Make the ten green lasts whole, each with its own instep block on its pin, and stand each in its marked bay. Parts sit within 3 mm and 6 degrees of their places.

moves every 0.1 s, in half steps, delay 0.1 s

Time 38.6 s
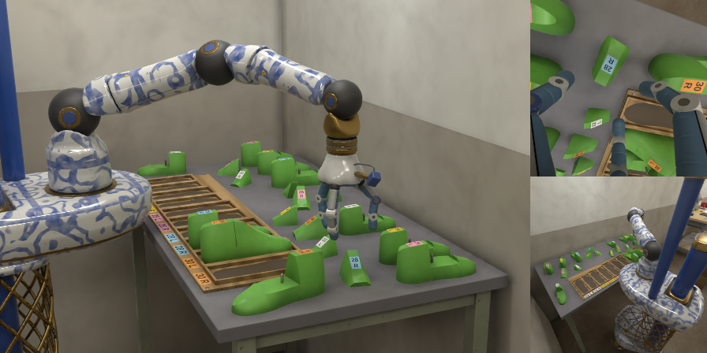C516 R536624597500600500401500488072t500435647i529517650m471517650e475551648

Ri488493498m511493499
Ri488493497m512493497
Ri491495497m511494497
hold
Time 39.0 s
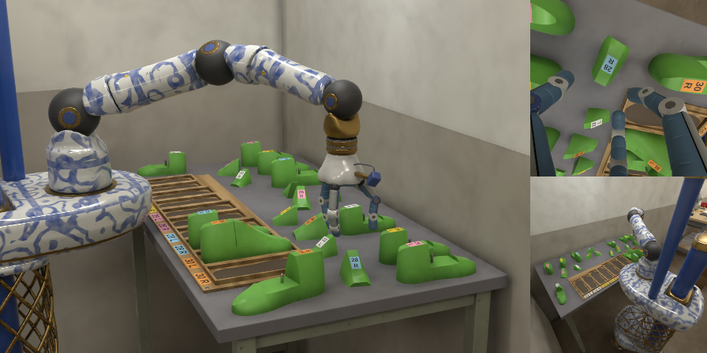C516 R536624597500600500401500488051t500435647i514508648m484509648e475551648

Ri497498499
hold
R500508500t500499500
R500548498500502498500
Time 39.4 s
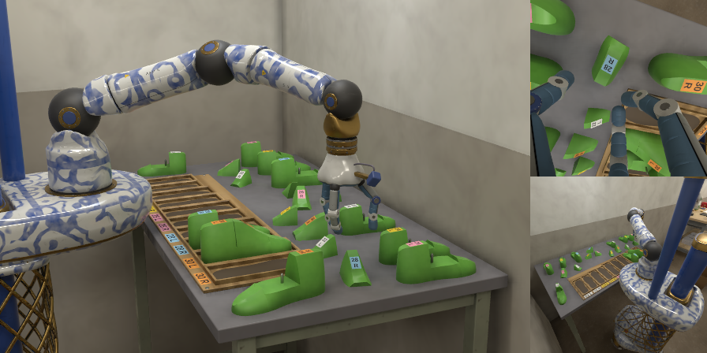C516 R536624597500600500401500488044t500435647i510506646m489506647e475551648

R500588496
R498594498500502498500
R498578500e510540505
R500554502
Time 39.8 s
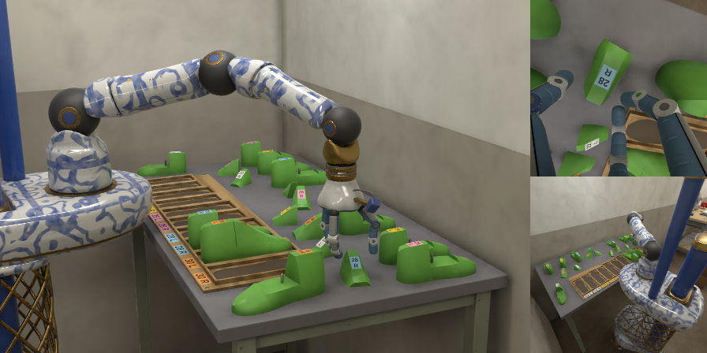C516 R536639596501600500401501489044t500434647i510506646m489506647e476557648

R504536500
R502516500
hold
hold
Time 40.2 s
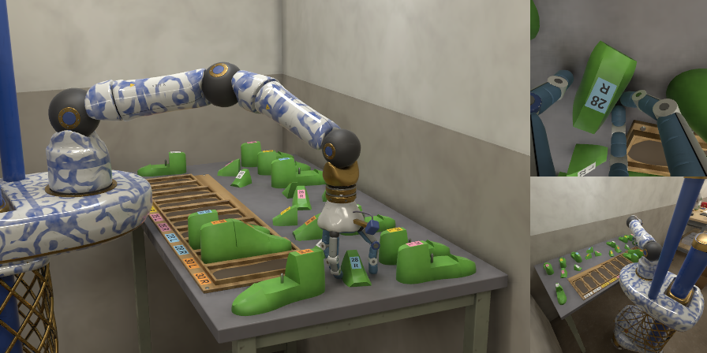C516 R536647596501600500401501489044t500434647i510506646m489506647e477562648

hold
R500500500t500515500
Rt500521501
Rt500511503
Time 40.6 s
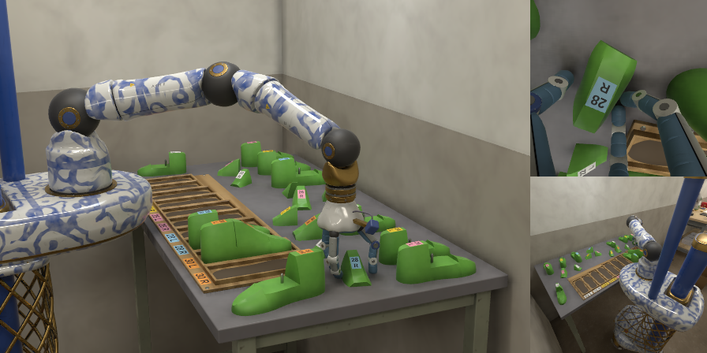C516 R536647596501600500401501489042t500437647i510506646m489506647e477562648

Rt500518499m501499500
Rt500523496i500498500
Rt500522496i500496500m501496500
Ri500492500m502491499
